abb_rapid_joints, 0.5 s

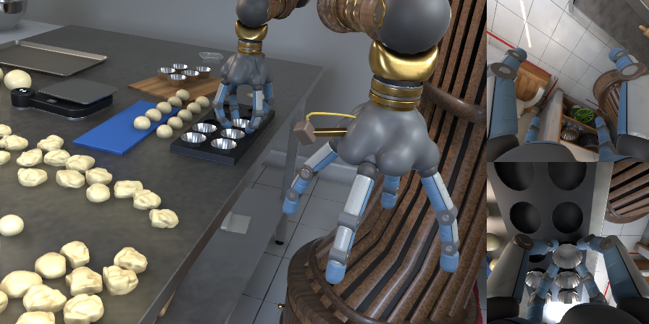R joints 46 31 -101 101 31 -94 -43, 503 -31 41, 0 0 -100, -21 98 0, 57, tips 0 -39 179, 38 -1 179, 0 37 179, -40 0 179. L joints -1 49 79 87 -48 -97 55, 533 678 165, 0 0 -100, 71 -71 0, 195, tips 0 110 179, 110 0 179, 0 -110 179, -110 0 179. Torso joints 518. Base. Camera 887 1231 543, -27 -86 -42, -96 26 9
T_ROB_R: MoveAbsJ [46.1,31.4,-100.6,101.5,30.8,-94.2,-43.3], vmax, fine, tool0;
T_ROB_R: g_MoveTo 56.7;
T_ROB_R: Set_thumb [0.0,-38.8,178.6];
T_ROB_R: Set_index [38.3,-0.6,179.1];
T_ROB_R: Set_middle [-0.1,37.5,178.8];
T_ROB_R: Set_ring [-40.5,-0.3,179.0];
T_ROB_L: MoveAbsJ [-1.0,49.0,78.5,87.5,-48.2,-96.8,55.5], vmax, fine, tool0;
T_ROB_L: g_MoveTo 195.4;
T_ROB_L: Set_thumb [0.0,109.7,178.9];
T_ROB_L: Set_index [109.8,0.0,178.8];
T_ROB_L: Set_middle [0.0,-109.8,178.8];
T_ROB_L: Set_ring [-109.8,0.0,178.8];
Set_torso [517.6];
Set_base [0.0,0.0,0.0];

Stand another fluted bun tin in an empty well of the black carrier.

T_ROB_R: MoveAbsJ [46.1,31.9,-99.9,103.4,31.4,-96.1,-42.8], vmax, fine, tool0;
T_ROB_R: g_MoveTo 65.5;
T_ROB_R: Set_thumb [0.0,-42.5,178.5];
T_ROB_R: Set_index [44.0,-0.6,179.1];
T_ROB_R: Set_middle [-0.1,43.0,178.8];
T_ROB_R: Set_ring [-44.0,-0.3,178.8];
Set_base [0.1,0.0,0.0];
